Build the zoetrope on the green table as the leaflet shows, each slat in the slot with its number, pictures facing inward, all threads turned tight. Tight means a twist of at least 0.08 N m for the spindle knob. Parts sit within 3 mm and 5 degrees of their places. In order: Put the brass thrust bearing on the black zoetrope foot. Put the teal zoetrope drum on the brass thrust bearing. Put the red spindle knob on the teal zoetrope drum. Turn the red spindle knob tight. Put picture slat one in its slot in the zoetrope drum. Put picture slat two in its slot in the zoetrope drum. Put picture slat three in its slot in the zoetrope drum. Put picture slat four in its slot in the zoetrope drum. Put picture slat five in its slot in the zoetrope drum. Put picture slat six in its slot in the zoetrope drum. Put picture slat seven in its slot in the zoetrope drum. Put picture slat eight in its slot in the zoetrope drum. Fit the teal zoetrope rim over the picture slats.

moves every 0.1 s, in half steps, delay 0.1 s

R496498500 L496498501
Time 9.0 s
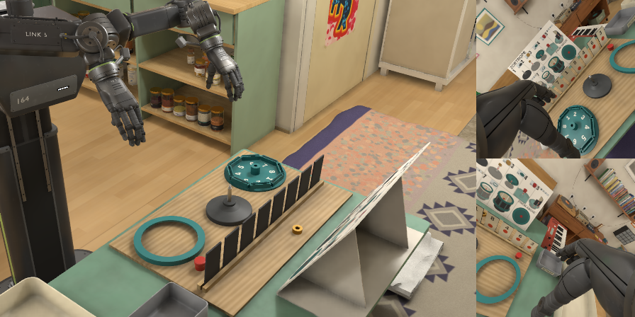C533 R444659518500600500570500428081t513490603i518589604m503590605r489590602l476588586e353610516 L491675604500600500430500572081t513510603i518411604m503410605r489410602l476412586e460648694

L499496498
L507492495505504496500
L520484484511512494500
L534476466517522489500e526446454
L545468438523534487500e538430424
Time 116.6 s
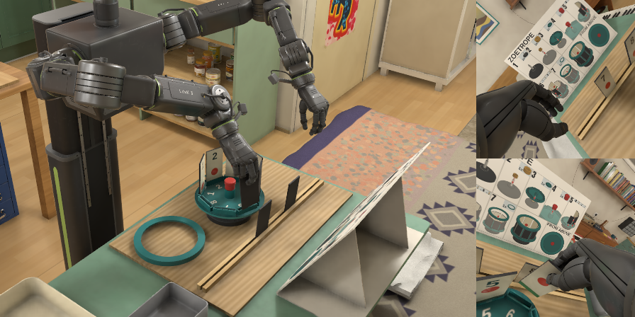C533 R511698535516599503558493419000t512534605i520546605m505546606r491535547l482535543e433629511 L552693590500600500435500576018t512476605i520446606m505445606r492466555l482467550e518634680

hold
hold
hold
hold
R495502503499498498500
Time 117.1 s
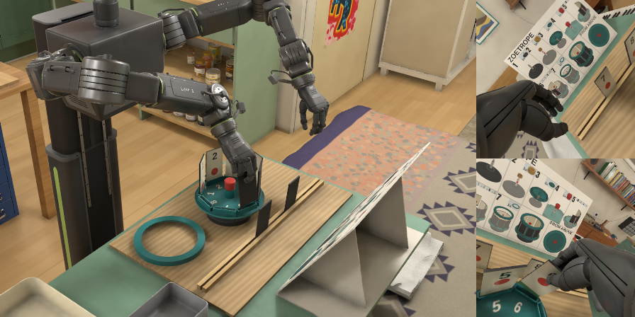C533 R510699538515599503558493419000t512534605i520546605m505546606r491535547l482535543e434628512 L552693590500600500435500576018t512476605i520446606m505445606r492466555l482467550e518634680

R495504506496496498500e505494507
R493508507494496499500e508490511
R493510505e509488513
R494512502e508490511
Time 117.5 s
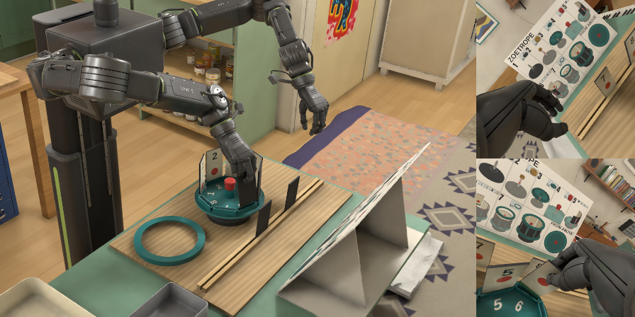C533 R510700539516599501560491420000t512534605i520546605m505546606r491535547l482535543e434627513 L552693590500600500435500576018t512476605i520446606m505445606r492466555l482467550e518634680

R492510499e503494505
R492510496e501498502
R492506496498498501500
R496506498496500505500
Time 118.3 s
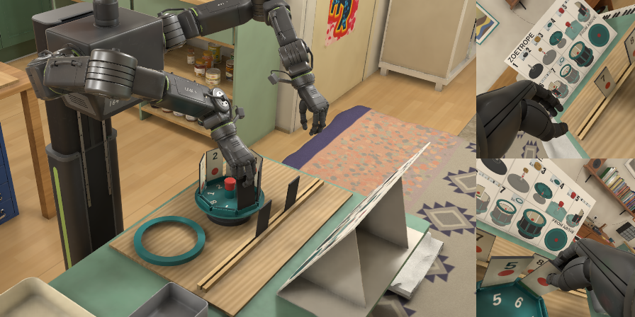C533 R509703539511599497560491421000t512534605i520546605m505546606r491535547l482535543e437626516 L552693590500600500435500576018t512476605i520446606m505445606r492466555l482467550e518634680

R507506507492500510500
R506506505494500509500
R502506503
hold
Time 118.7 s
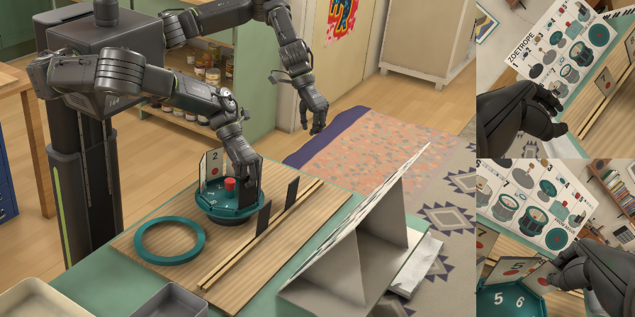C533 R511704540505600493561491421000t512534605i520546605m505546606r491535547l482535543e441627520 L552693590500600500435500576018t512476605i520446606m505445606r492466555l482467550e518634680

hold
Rt501516494r500501499
R497498500
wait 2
R504496502500490500500
R511494505500478500500
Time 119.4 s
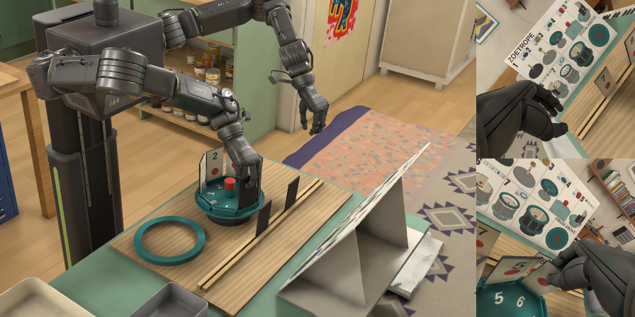C533 R511704540504600492561491421000t512534605i520546605m505546606r491536547l482535543e442627520 L552693590500600500435500576018t512476605i520446606m505445606r492466555l482467550e518634680

R518494512500462500500
R521496519500450500500e490498490
R521498527500442497500e489500488
R519498531500440497500e489500488
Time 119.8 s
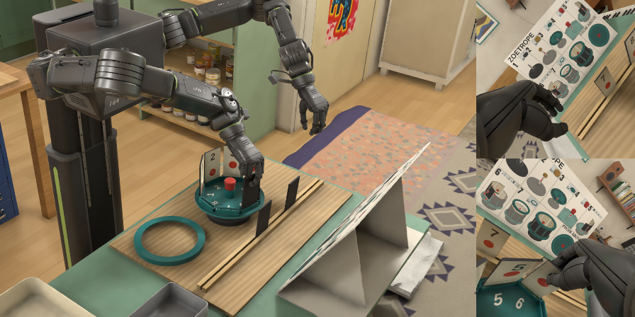C533 R514704542505600493575491435000t512534605i520546605m505546606r491536547l482535543e440627518 L552693590500600500435500576018t512476605i520446606m505445606r492466555l482467550e518634680

R515500528500446497500
R510500525502456499500
R504502517502472499500
Rt501512496i499494498m500494497
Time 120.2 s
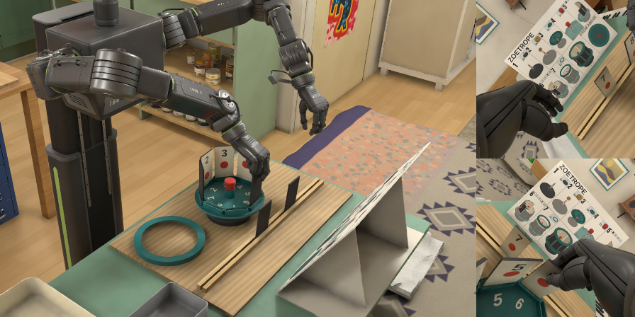C533 R517704546508600495590491458000t512534605i520546605m505546606r491536547l482535543e439627517 L552693590500600500435500576018t512476605i520446606m505445606r492466555l482467550e518634680

Rt500504499i500498499m500498499
Rt500499500i500501500m500501500
Rt500499500
R496496501t500498500i500502500m500502500 L496498498
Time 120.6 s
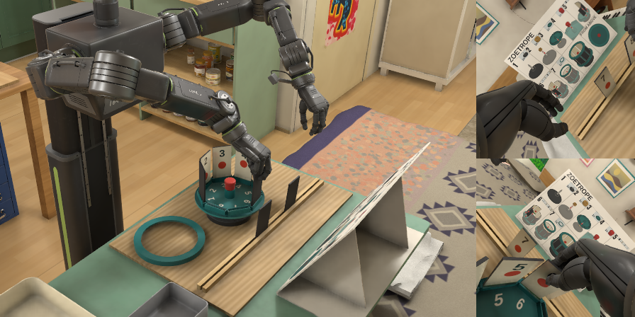C533 R517704547508600496592491462002t512533605i520548606m506547606r491536547l482535543e439627516 L552693590500600500435500576018t512476605i520446606m505445606r492466555l482467550e518634680

R496480501t500498500i500502500m500503500 L491498484500498500500
R495458496500498500500t500494499i500506500m500506500r500499501l500499501 L485498464500492500500
R486432480t500492500i500507500m500507500r500497503 L473496431500484500500
R472416456501498502500t500493500i500505500r500499505l500499503e445450480 L463496399500478500500
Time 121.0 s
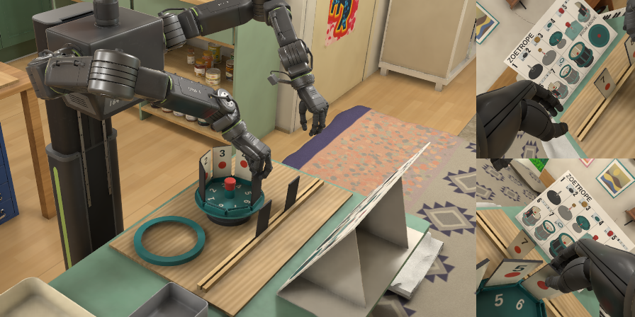C533 R517702547508600496592491462007t512530605i520550606m506550606r491536547l482535543e438626516 L552693588500600500435500576018t512476605i520446606m505445606r492466555l482467550e519634678

R451432420502498503500t500496500r500499504l500499503e420460459 L456498375502472499500
R431460387503498505500l501499505e398478442 L451502364502470499500
R416486366503498508500r500501503e385508427 L453528374499472498500
R410500358503498508500r500500504l501500503e376532421 L460556394499476498500
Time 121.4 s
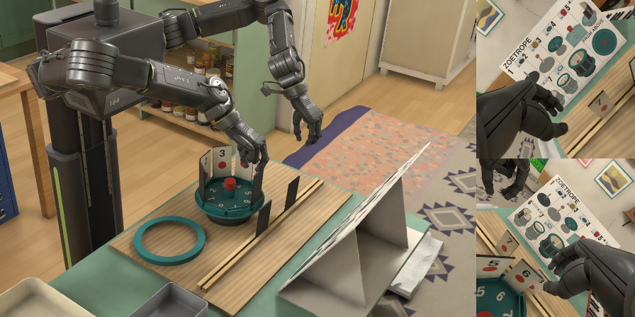C533 R512692537507600496593492463019t512524605i520555606m506555606r492534551l482533546e427620511 L546693571499600501425499566018t512476605i520446606m505445606r492466555l482467550e522630660

R409504356503496508500r500501503e372548426 L473570431
R412506357r500500502l500500501e371560434 L486570466
R413506358502496506500 L493550490499496498500
R417504368502498506500e388560462
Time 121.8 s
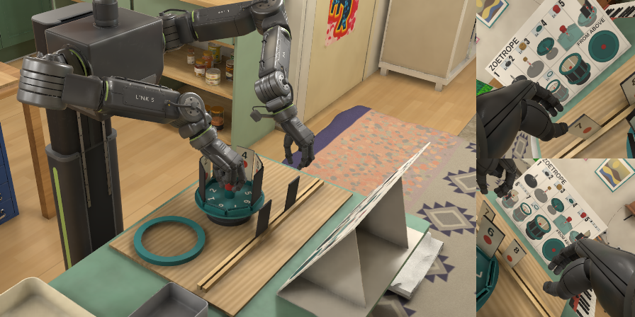C533 R498692515504600499594496465019t512524605i520555606m506555606r492534555l482533549e406625499 L541702557500600501419499558018t512476605i520446606m505445606r492466555l482467550e522633644

R431504392502498506500e414550475
R449502421
R471502455
R486500480
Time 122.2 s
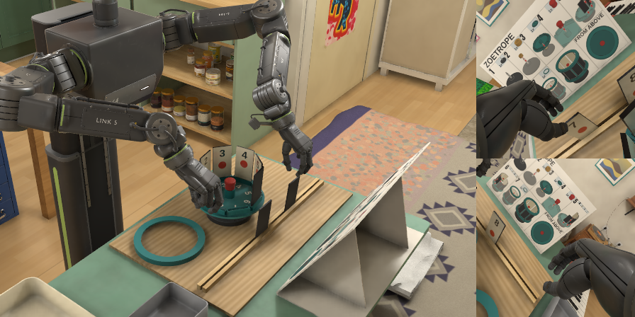C533 R486693496501600500594499466019t512524605i520555606m506555606r492534555l482533550e390634494 L541706557500600500418500557018t512476605i520446606m505445606r492466555l482467550e522635642

hold
hold
hold
hold
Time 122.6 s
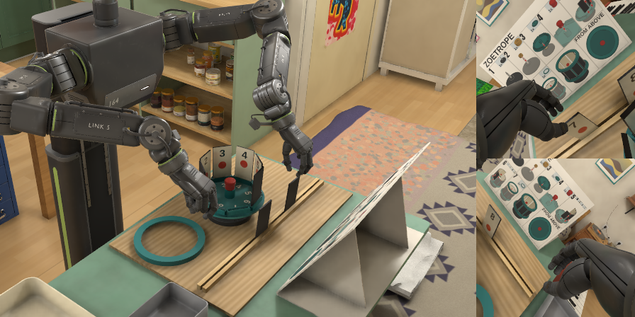C533 R485693493500600500594500466019t512524605i520555606m506555606r492534555l482533550e388635493 L541706557500600500418500557018t512476605i520446606m505445606r492466555l482467550e522635642

hold
hold
R501498504 L501500504
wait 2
L500498503
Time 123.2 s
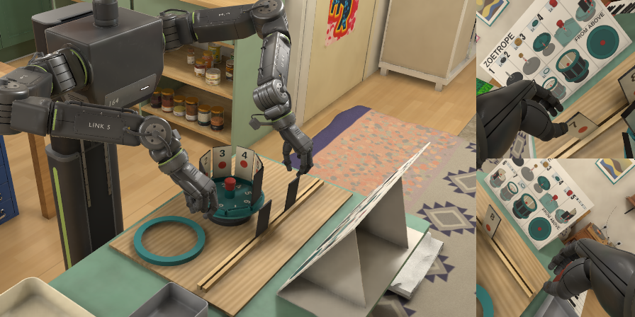C533 R485693493500600500594500466019t512524605i520555606m506555606r492534555l482533550e389634493 L541706557500600500418500557018t512476605i520446606m505445606r492466555l482467550e522635643

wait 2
L500522503
L500546503498500501500
L500568503
R500498503 L500570503t500497500i500505500m500503500e504538485
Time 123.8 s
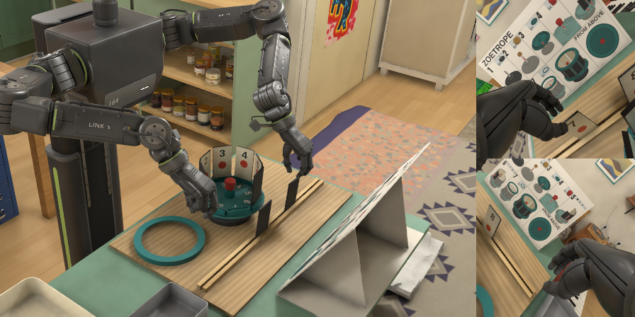C533 R485693494500600500594499466019t512524605i520555606m506555606r492534555l482533550e389634493 L541708558500600500418500557018t512476605i520446606m505445606r492466555l482467550e523636642

L500552503t500495500i500507500m500506500
Lt500495500
Lt500495500i500507500m500506500
Lt500495500i500507500m500506500
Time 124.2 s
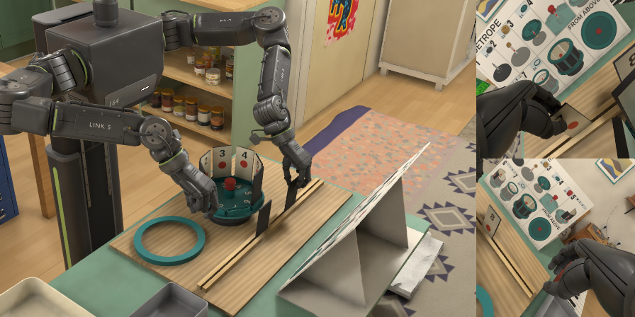C533 R485693494500600500594500466019t512524605i520555606m506555606r492534555l482533550e389635493 L541718558499600500418500557008t513471605i520452606m505450606r492466555l482467550e523641641

Lt500495500i500506499m500506500
Lt500495500m500505500
Lt501494497i499504498m500502498
L500500503t501487495i499505498m500503497r500500498l500500498
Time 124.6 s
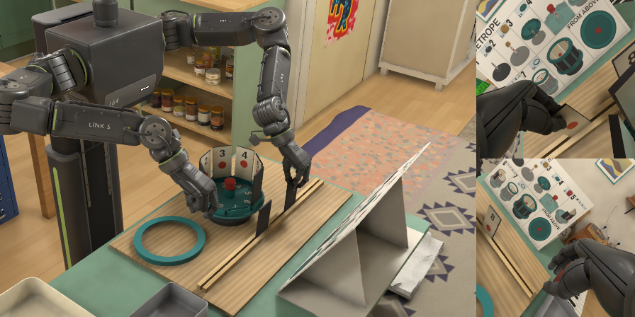C533 R485693494500600500594499466019t512524605i520555606m506555606r492534555l482533550e389635493 L541718558500600500418500557001t512470606i520457606m505456606r492466555l482467550e523641641

Lt502482492i498507497m499505496
Li498506498m499504498r500500497
L500496503l501500498
L498478504t502484494r500500498
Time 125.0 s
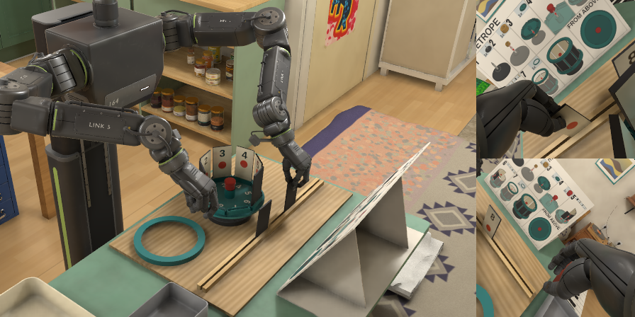C533 R485693494500600500594500466019t512524605i520555606m506555606r492534555l482533550e389635493 L541718558500600500418500557000t512469604i520458606m505457604r492466553l482467548e523641641

L492454503i498508497r499500498l501500498
L471428503
L446410496500502500500t502484494r500500498l500500498e489446505
L428412463500506500500e482448471
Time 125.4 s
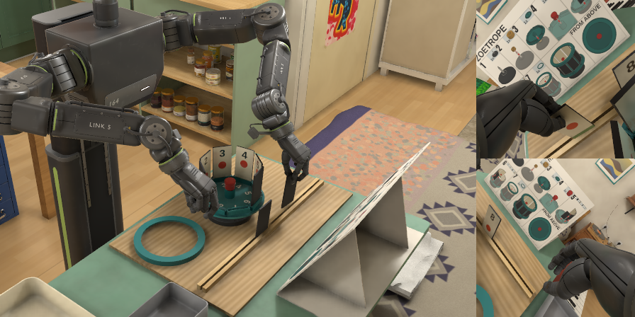C533 R485693494500600500594500466019t512524605i520555606m506555606r492534555l482533550e389635493 L538709558500600499418500557000t512469604i520458606m505456605r492466551l483467546e523637642

L422424423502512499500i498507497m500505497r500500498l500500498e474458432
L421438387502516499500e467474401
L421448374502522499500e462484390
L419464385500542500500r500499499l500499499e468496413
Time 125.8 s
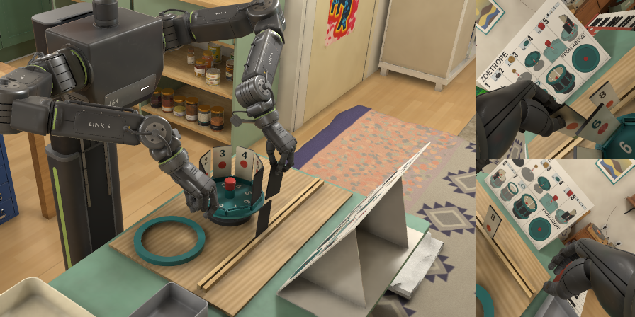C533 R485693494500600500594500466019t512524605i520555606m506555606r492534555l482533550e389635493 L526698543500600500423500563000t512468604i521458606m505455605r492466549l482467544e518631630

L417478409500564500500e480506443
L413494449500574493500e490504475
R499496506500500500500 L412506486500572483500
L418516516498558477500t503485494r500499499l500499499
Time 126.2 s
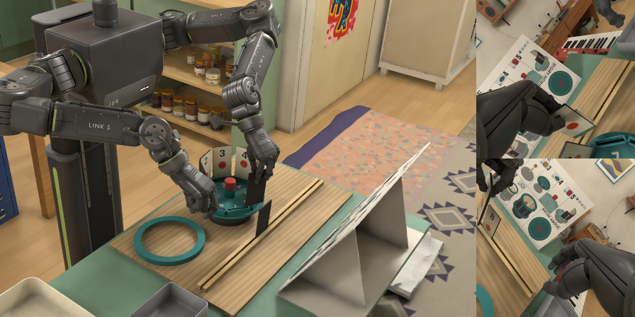C533 R485693493500600500594500466019t512524605i520555606m506555606r492534555l482533550e389634493 L515696532502600501444500583000t512468604i521458606m505455605r492465548l482466543e515631623

L430518529499542474500
L452514526497524482500
hold
hold
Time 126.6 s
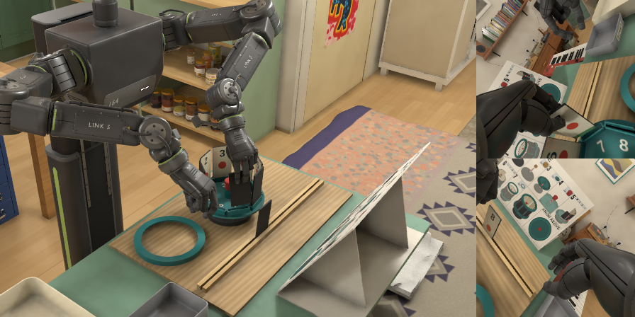C533 R485693494500600500594500466019t512524605i520555606m506555606r492534555l482533550e389635493 L505699535515599499465507593000t512468604i521457606m505455605r492464547l482465542e515630624

hold
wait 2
L498500504
L495502506495490493500
L491504509490484490500t503485494i497508496r499499500
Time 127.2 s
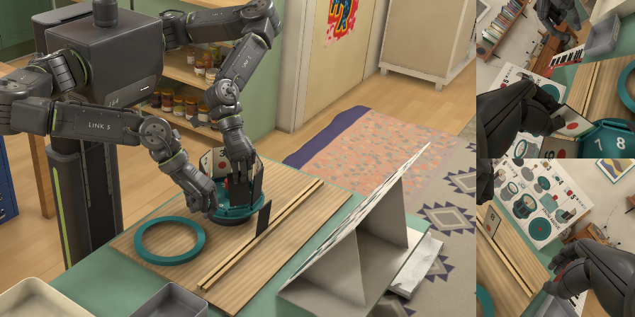C533 R485693493500600500594500466019t512524605i520555606m506555606r492534555l482533550e389635493 L505699535515599498465507594000t512468604i521457606m505455605r492464547l482465542e516630625

L491504509490484490500
L495504506493488493500
L498506504
L500510503499498498500
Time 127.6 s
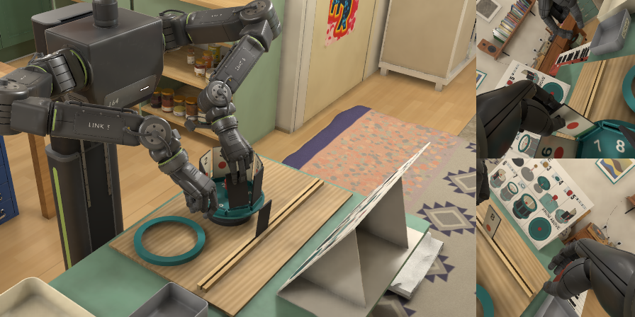C533 R485693493500600500594500466019t512524605i520555606m506555606r492534555l482533550e389635493 L504700536520598495459513590000t512468604i521457605m505455605r491464547l482465542e515631624

L497512502
L494510502
L494508502498500501500
L497504502498500504500
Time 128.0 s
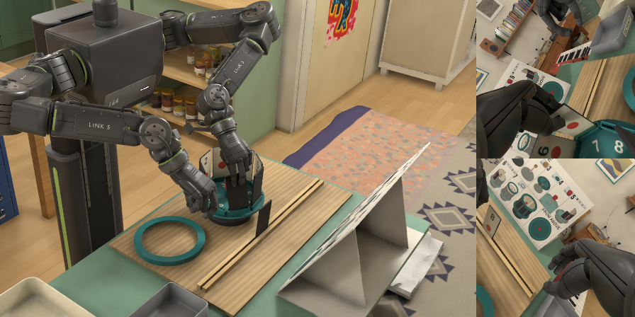C533 R485693493500600500594500466019t512524605i520555606m506555606r492534555l482533550e389635493 L503702536521598495458513590000t512468604i521457605m505455605r491464547l482465542e515632623

L502504503497500510500
L509504506495500513500
L513506508494500516500
L514506510494500516500e512512521
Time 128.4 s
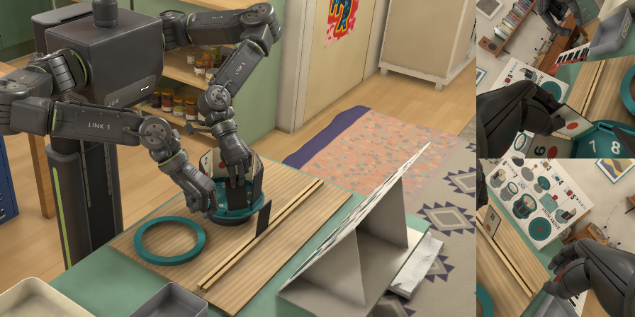C533 R485693493500600500594500466019t512524605i520555606m506555606r492534555l482533550e389635493 L503702536517598494458513590000t512468604i521457605m505455605r491464547l482465542e516633624

L513508508495500513500e511512519
L509508506495500511500e506506513
L505506504e505508507
Lt504485494i497509497
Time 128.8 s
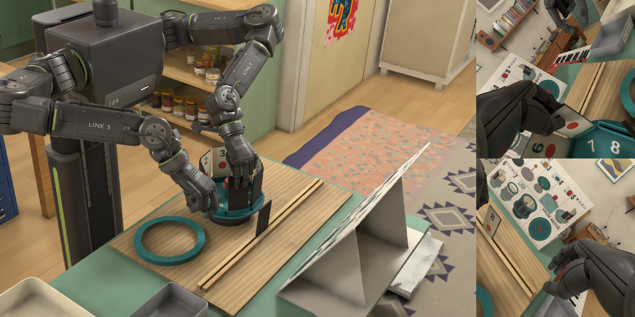C533 R485693494500600500594500466019t512524605i520555606m506555606r492534555l482533550e389635493 L505704537509599491457512589000t512468604i521457605m505455605r491464547l482465542e518635627

hold
hold
hold
L500500503t503490497i498506498m500504499
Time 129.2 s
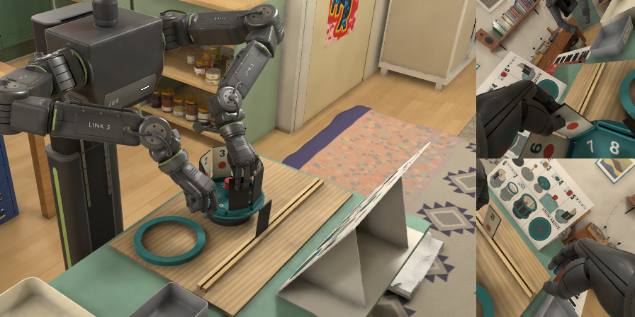C533 R485693493500600500594500466019t512524605i520555606m506555606r492534555l482533550e389634493 L506704537508599490457512589000t512468604i520457606m505455605r491464547l482465542e518635628

L501500502t501498500i500501500m500501500
L501500502500502500500t500501500i500499500m500499500
L500496503t500501499i500498500m500498499
L500480503500500500500t500501499i500497500m500498499
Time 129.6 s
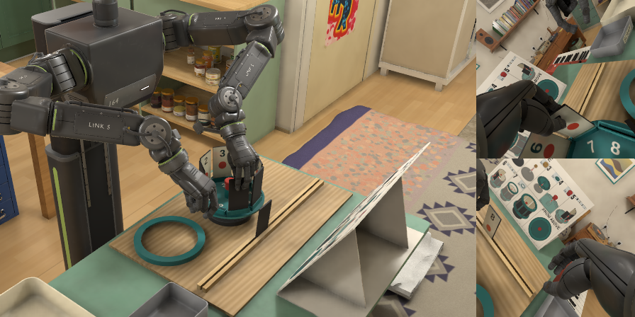C533 R485693493500600500594500466019t512524605i520555606m506555606r492534555l482533550e389634493 L506704536508599491457512590002t512471605i520457606m505454605r491464547l482465542e519636628

L501460502500498500500t500501500i501494501m500497500
L509434499501490502500t501506500i501488500m500493501r500500501l500500501
L523420494503478505500t501508500i500484499m500493501r500502505l500502504
L551436482507454510500t500505500i500488499r500501503l500501503e478466472
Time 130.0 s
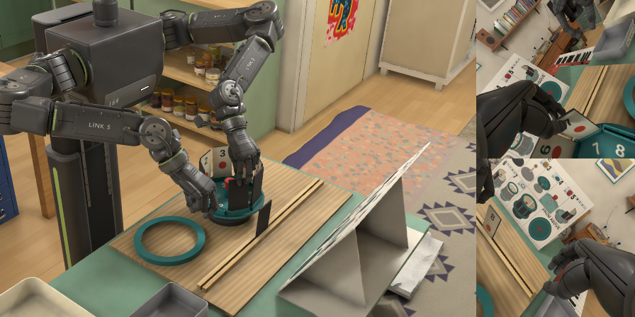C533 R485693494500600500594500466019t512524605i520555606m506555606r492534555l482533550e389634493 L507698536508599491455511589011t512474604i520451607m505449605r491464548l482465543e518633628

L574470470512432514500t500501500i500496499r500502505l501501505e471486445
L581516465510424515500i500501500r500501504e471514427
L574552470509430513500l501501503
L549572480506452508500l500501502
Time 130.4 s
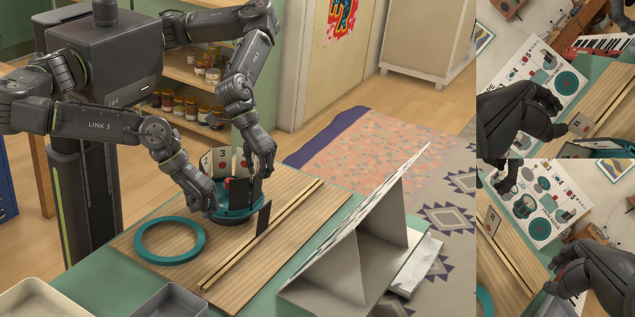C533 R485693493500600500594500466019t512524605i520555606m506555606r492534555l482533550e389635493 L517694532502600498428503569019t513477604i520444605m505446606r491466554l482467548e515629623

L529576492i500501500r500500501l500500501
R499498506 L510558500l500500501
hold
hold
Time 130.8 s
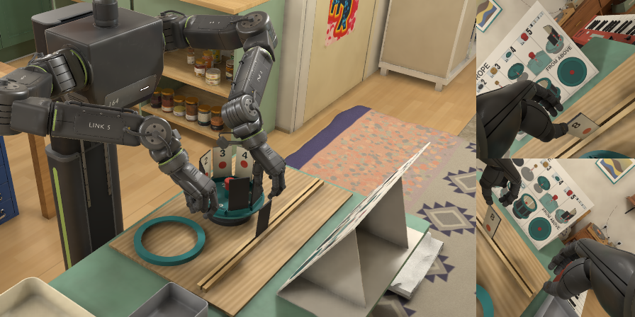C533 R485693493500600500594500466019t512524605i520555606m506555606r492534555l482533550e389634493 L522705530499600501418499557018t513476604i520445605m505446606r491466555l482467550e513636616

hold
hold
hold
L501522502
L502546503497500500500e499526488
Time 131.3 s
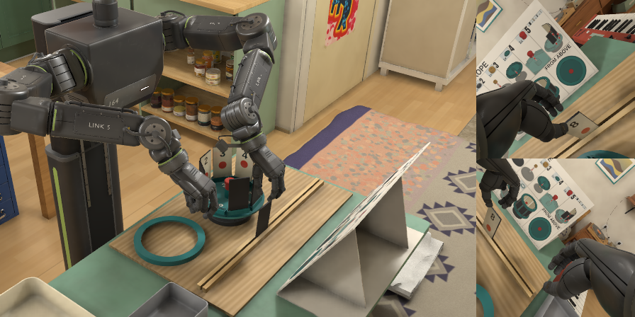C533 R485693493500600500594500466019t512524605i520555606m506555606r492534555l482533550e389635493 L522706530500600500418499557018t513476604i520446605m505446606r491466555l482467550e513638615

L500566503
L500570503t500498500i500503500m500503500
L498552504t500496500i500505500m500506500e503544493
Lt500496500i500505500e502530496
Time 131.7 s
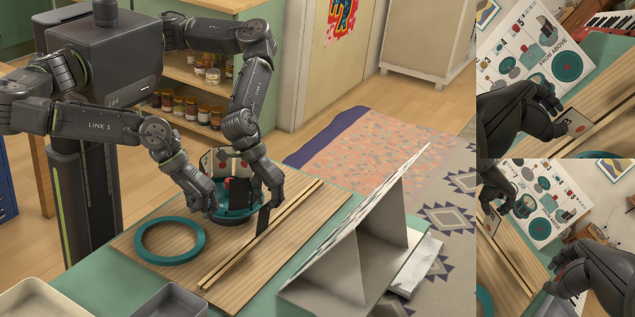C533 R485693493500600500594500466019t512524605i520555606m506555606r492534555l482533550e389635493 L522716530500600500418500557016t513476604i520447605m505447606r491466555l482467550e513644614

Lt500496500i500505500m500506500
Lt500496500i500505500m500506500
Lt500496500i500505500m500506500
Lt500496500i500506500m500505499
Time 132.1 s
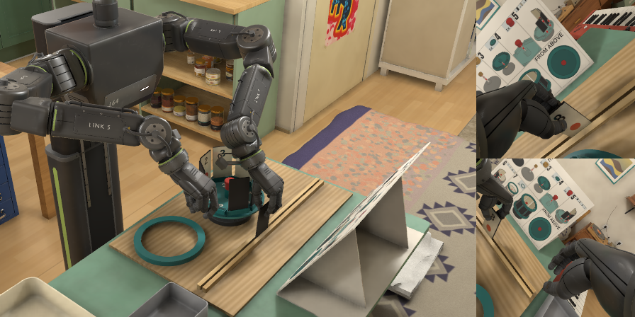C533 R485693494500600500594500466019t512524605i520555606m506555606r492534555l482533550e389635493 L522718530500600499418500557005t513471604i520453606m505454606r491466555l482467550e513645614

Lm500502499
Lt500495498i499502498m500503498
Lt501489496i498504497m499505497r500500498l500500498
Lt502485494i498505497m499507496l501500498
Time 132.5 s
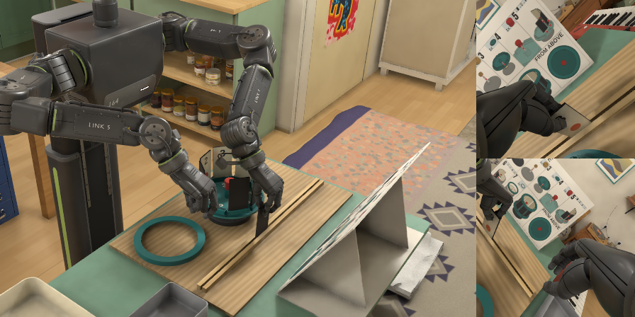C533 R485693494500600500594500466019t512524605i520555606m506555606r492534555l482533550e389635493 L522718530500600499418500557001t513470605i521456606m505456606r491466555l482467550e513645614

L500494503r500500497
L498476504i498506498m500508496l501499498
L495450506t501487495r500500498
L479418515r500500498l500500498
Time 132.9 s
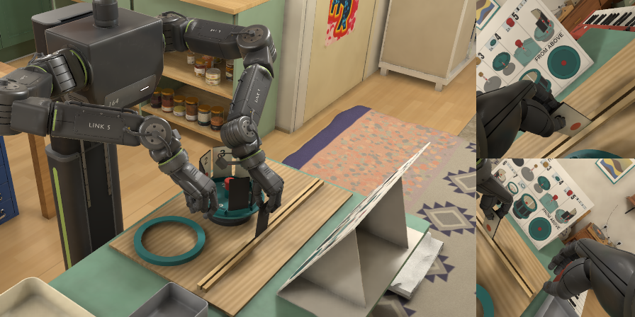C533 R485693493500600500594500466019t512524605i520555606m506555606r492534555l482533550e389635493 L522717530500600499418500557000t513468604i519456605m506456605r491466552l482467547e514644614

L462396522500504500500e502436523
L450402516502530499500i499507497r500500498l500500498e503440529
L447424501502558499500e507460531
L446448486503586500500r500499498l500499498e510482528
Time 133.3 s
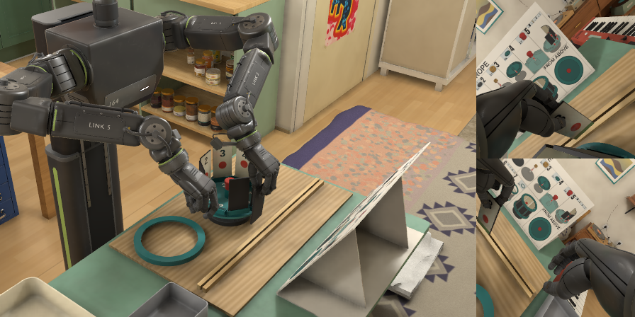C533 R485693494500600500594500466019t512524605i520555606m506555606r492534555l482533550e389635493 L518704532500600499420501560000t513468604i519456605m507457605r492466550l482467546e514636618

L447464476501602502500e512500524
L438472475500608500500e510510515
L431478478498610501500i499506498r500499498l500499499e509522506
L418484487498612501500
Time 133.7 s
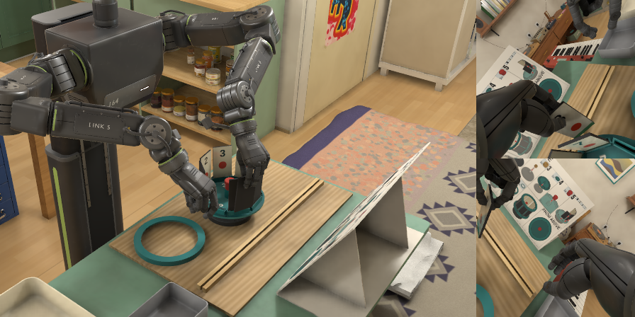C533 R485693494500600500594500466019t512524605i520555606m506555606r492534555l482533550e389635493 L509697529500600501457499590000t513468604i520456605m507457605r492465549l482466544e516634622

L408492501497610500500
L412502525491600494500
L424512548486586488500
L447518567481566484500
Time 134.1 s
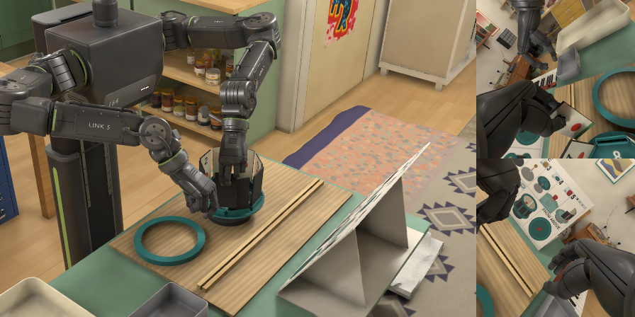C533 R485693493500600500594500466019t512524605i520555606m506555606r492534555l482533550e389635493 L496696528502600500514499599000t513468604i520456605m507457605r492465547l482465543e517639622

L466522570481548484500e524516559
L480516555485528489500e517510545
hold
hold
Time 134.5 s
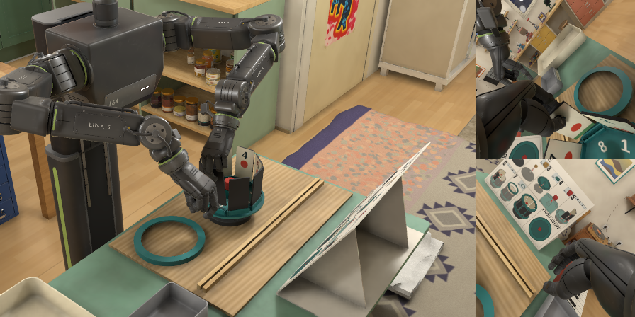C533 R485693494500600500594500466019t512524605i520555606m506555606r492534555l482533550e389635493 L490699537509599489543506590000t513468604i520456605m507457605r492465547l482465543e521642631

L496502505500502500500
L498500504
hold
L499498506500502500500
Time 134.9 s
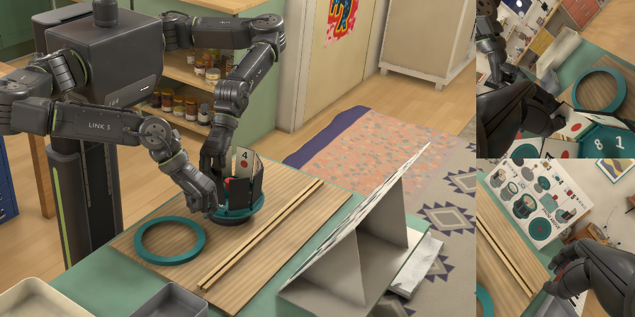C533 R485693493500600500594500466019t512524605i520555606m506555606r492534555l482533550e389635493 L489699538510599488545507589000t513468604i520456605m507457605r492465547l482465543e521643632

L499500506497508500500
L499504508493512500500
L499508508493512500500
L499512508494508499500i498505498m498508496r500499500
